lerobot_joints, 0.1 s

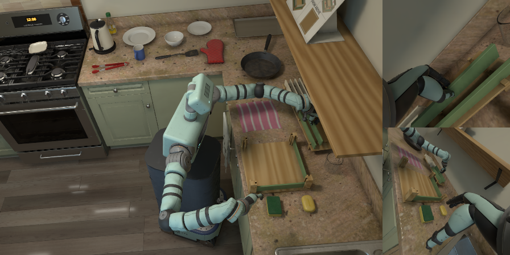R joints 34 91 5 98 153 -91 -8, 450 -353 1142, 11 19 -98, 51 83 22, 81, tips 13 -10 103, 18 89 104, 3 90 105. L joints 74 52 -37 78 78 -111 91, 660 301 1021, 0 1 -100, -90 -44 0, 1, tips 12 -32 104, 18 -45 106, 1 -46 105. Torso joints 221. Base. Camera 508 -1023 2421, -27 60 -76, 94 34 -7
{"right_j1.pos": 33.5, "right_j2.pos": 91.1, "right_j3.pos": 4.6, "right_j4.pos": 98.3, "right_j5.pos": 153.4, "right_j6.pos": -91.2, "right_j7.pos": -7.9, "right_grip.pos": 100, "right_thumb_x.pos": 12.7, "right_thumb_y.pos": -10.5, "right_thumb_z.pos": 103.3, "right_index_x.pos": 17.8, "right_index_y.pos": 89.2, "right_index_z.pos": 104.2, "right_middle_x.pos": 3.4, "right_middle_y.pos": 89.7, "right_middle_z.pos": 105.2, "left_j1.pos": 73.6, "left_j2.pos": 51.8, "left_j3.pos": -37.3, "left_j4.pos": 78.3, "left_j5.pos": 78.0, "left_j6.pos": -110.5, "left_j7.pos": 90.8, "left_grip.pos": 2, "left_thumb_x.pos": 12.3, "left_thumb_y.pos": -31.8, "left_thumb_z.pos": 104.0, "left_index_x.pos": 17.7, "left_index_y.pos": -45.4, "left_index_z.pos": 105.7, "left_middle_x.pos": 1.4, "left_middle_y.pos": -45.9, "left_middle_z.pos": 104.8, "t1.pos": 221.4, "forward.pos": 0.0, "left.pos": 0.0, "turn_left.pos": 0.0}

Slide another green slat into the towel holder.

{"right_j1.pos": 33.5, "right_j2.pos": 91.1, "right_j3.pos": 4.6, "right_j4.pos": 98.3, "right_j5.pos": 153.4, "right_j6.pos": -91.2, "right_j7.pos": -7.9, "right_grip.pos": 100, "right_thumb_x.pos": 12.6, "right_thumb_y.pos": -10.3, "right_thumb_z.pos": 103.3, "right_index_x.pos": 17.8, "right_index_y.pos": 89.0, "right_index_z.pos": 104.3, "right_middle_x.pos": 3.4, "right_middle_y.pos": 89.6, "right_middle_z.pos": 105.3, "left_j1.pos": 76.3, "left_j2.pos": 52.6, "left_j3.pos": -36.4, "left_j4.pos": 78.7, "left_j5.pos": 82.1, "left_j6.pos": -114.5, "left_j7.pos": 91.2, "left_grip.pos": 0, "left_thumb_x.pos": 19.0, "left_thumb_y.pos": -70.3, "left_thumb_z.pos": 78.0, "left_index_x.pos": 15.2, "left_index_y.pos": -16.3, "left_index_z.pos": 87.7, "left_middle_x.pos": 4.5, "left_middle_y.pos": -32.3, "left_middle_z.pos": 97.1, "t1.pos": 221.4, "forward.pos": 0.0, "left.pos": 0.1, "turn_left.pos": 0.0}
